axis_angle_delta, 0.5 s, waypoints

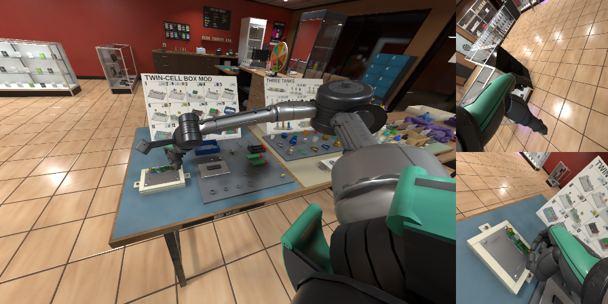R 535 -196 36, 6 0 -100, 100 -4 6, 0, tips 17 37 106, 19 56 108, 6 44 72, -10 41 65, -22 40 58. L 477 359 298, 0 0 -100, -85 -53 0, 96, tips 15 12 123, 21 -106 124, 4 -106 125, -13 -107 122, -28 -104 102. Base. Head -40 30. Camera 130 -59 400, 59 -56 -59, -64 -76 9

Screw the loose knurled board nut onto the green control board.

right position: -0.1 0.2 0.0; rotation: -0.02 0.25 0.97 0.1; gripper: 0.3; thumb: -0.8 -0.2 0.0; index: 0.7 0.2 -0.1; middle: 0.0 0.0 -0.1; ring: 0.0 0.0 -0.1; little: 0.0 0.0 0.0
left position: 0.0 0.1 0.0
base: 0.0 0.0 0.0
